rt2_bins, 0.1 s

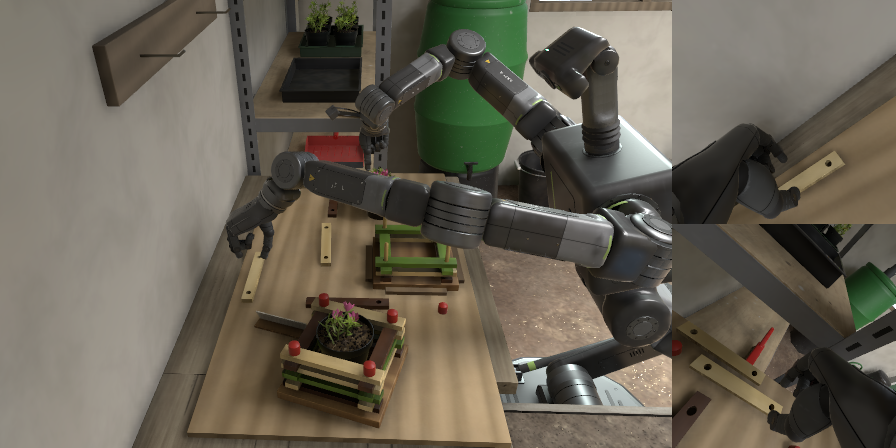R 533 -346 70, 0 1 -100, -2 -100 -1, 21, tips 15 22 124, 15 72 126, 7 43 74, -10 41 66, -21 39 60. L 777 75 70, 0 1 -100, -100 3 0, 21, tips 15 -22 124, 15 -72 125, 7 -43 74, -10 -40 66, -21 -39 59. Base. Camera 564 981 709, 4 -85 -53, -100 -3 -2

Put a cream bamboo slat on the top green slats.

0 128 128 128 128 128 128 199 128 128 128 128 128 128 128 128 128 128 128 128 128 128 128 128 128 119 128 128 129 216 128 128 128 128 128 128 128 128 128 128 128 128 128 128 128 128 128 128
